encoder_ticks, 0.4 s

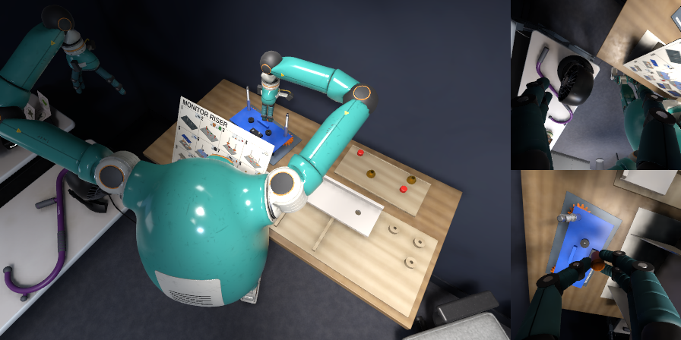R joints 112 64 -81 108 -71 87 76, 436 -146 1046, 0 1 -100, -99 15 1, 9, tips 0 -13 145, 12 13 146, -12 12 147. L joints 148 104 -102 104 -61 115 -58, 332 410 1216, -1 -1 -100, 0 -100 1, 126, tips 0 75 145, 12 -74 147, -12 -74 147. Torso joints 465. Base. Camera -335 -225 1876, 53 10 -84, 14 -99 -3
3321,2776,1126,3276,1235,3039,2911,9,0,-13,145,12,13,146,-12,12,147,3737,3235,888,3228,1355,3356,1386,126,0,75,145,12,-74,147,-12,-74,147,465,0,0,2048

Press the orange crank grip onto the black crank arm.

3272,2656,1095,3231,1162,2970,2961,0,0,8,135,12,-4,138,-12,-6,139,3738,3235,888,3229,1355,3356,1387,126,0,75,145,12,-74,147,-12,-74,147,465,0,0,2048
